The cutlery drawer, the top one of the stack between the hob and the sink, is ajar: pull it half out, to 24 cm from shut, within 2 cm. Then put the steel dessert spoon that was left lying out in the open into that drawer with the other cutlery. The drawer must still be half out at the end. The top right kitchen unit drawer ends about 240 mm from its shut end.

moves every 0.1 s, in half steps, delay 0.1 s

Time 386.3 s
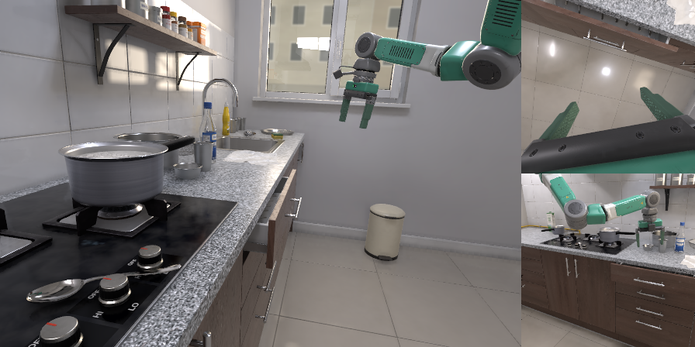C514 R577513495488599506471491595110e626469418

hold
R500506500
R500518500e500518500
R500536500e500536500
R500550500e500548500
R500554500e498550498
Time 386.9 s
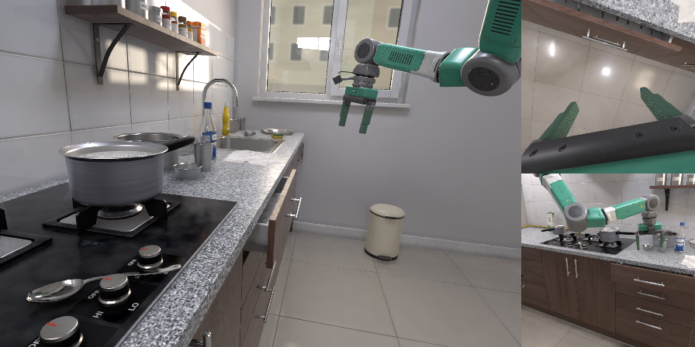C514 R577518495488599506471491595110e626473418

R500554500e498548498
R500546500e500546500
R500540500e502544500
R500534500e502542502
R500520500e502528502
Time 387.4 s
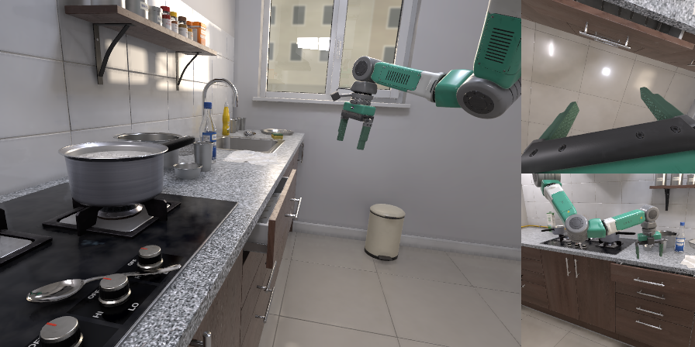C514 R577530495488599506471490595110e626484418

hold
hold
hold
hold
hold
R493510496502492500496
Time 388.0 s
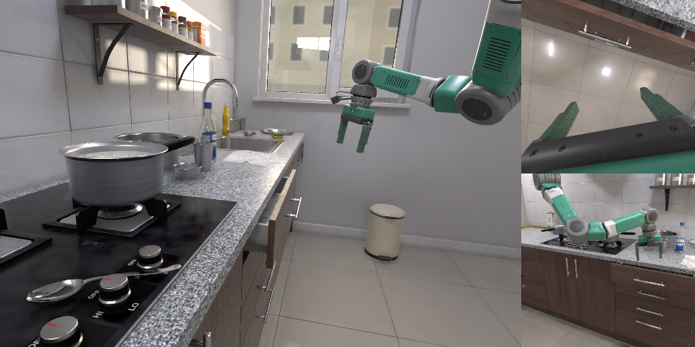C514 R577531496488599506471490595110e626488418

R484520490506482501489
R475530484510474502500
R471538482512468502493
R467542481512464502500
R465542480514464503493
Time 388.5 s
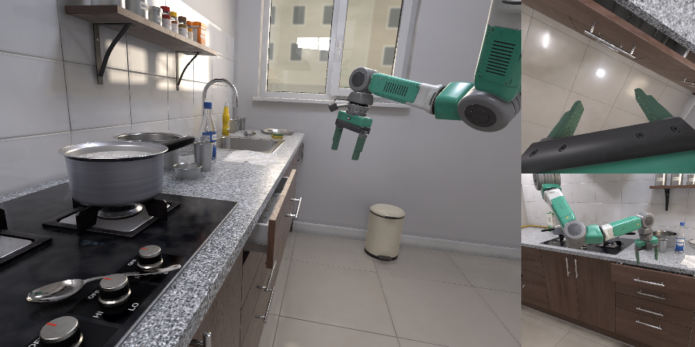C514 R572538493485598510453484587092e626491414

R465542480514464503500e502518474
R465544480514464501493e503516476
R465544482516462501500e501516478
R465544480516462501492
R467542481516464501500
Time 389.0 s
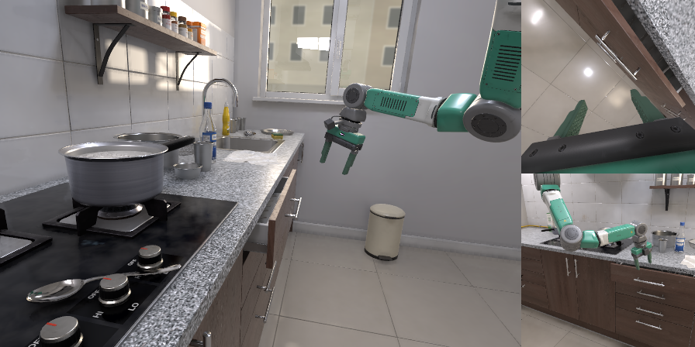C514 R563549488479596517429473565070e626496408

R465542480516466499493
R465542480517464497500
R467542481517464497494
R469540481516466499500e501506486
R471536484515472499497e502504490
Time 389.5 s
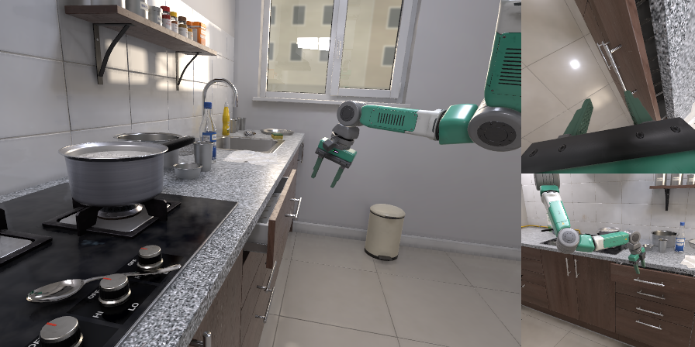C514 R554559483474594524413467536057e625500403

R478530487513476499500
R482522490509482498500
R491510494504490499500
R497504497
hold
